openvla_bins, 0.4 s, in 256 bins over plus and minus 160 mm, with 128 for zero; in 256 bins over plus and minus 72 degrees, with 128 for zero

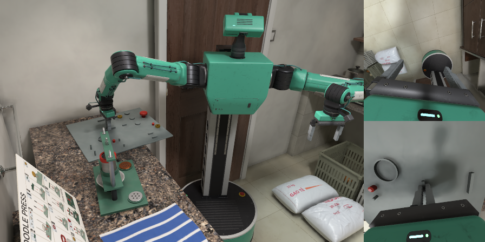R -410 37 1569, -4 87 49, -56 -42 71, 8. L 618 73 1227, -3 88 48, -100 0 -8, 110. Base. Camera 814, 3 -88 -47

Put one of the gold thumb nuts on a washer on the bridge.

119 129 125 128 128 128 0 128 128 128 128 128 128 255 128 128 128
